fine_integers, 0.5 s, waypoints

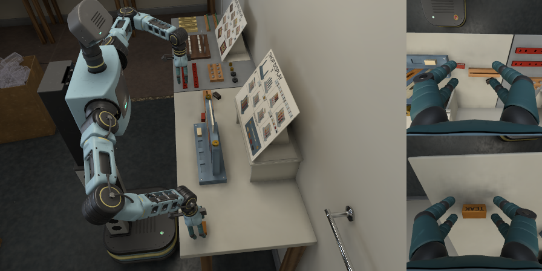R 361 -400 34, 17 0 -99, 3 100 0, 65, tips 19 -41 131, 19 41 131, -19 41 131, -19 -41 131. L 352 319 241, -1 0 -100, 0 100 0, 60, tips 18 38 131, 19 -38 131, -19 -39 131, -19 38 131. Base. Camera 369 -977 1180, 4 68 -73, 99 -10 -4
36147,-39958,3376,438,29685,-34,6495,1852,-4061,13139,1857,4054,13102,-1857,4068,13126,-1857,-4079,13122,35161,31917,24110,-9,-31347,-1,6015,1830,3813,13124,1857,-3822,13111,-1857,-3897,13135,-1857,3783,13065,0,0,0

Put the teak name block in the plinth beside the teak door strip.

36318,-39971,2159,474,29675,-62,5961,1852,-3561,13139,1857,3554,13102,-1857,3468,13126,-1857,-3479,13122,35157,31915,24104,-9,-31347,3,6048,1831,3828,13125,1857,-3852,13111,-1857,-3914,13138,-1857,3814,13067,12,17,1
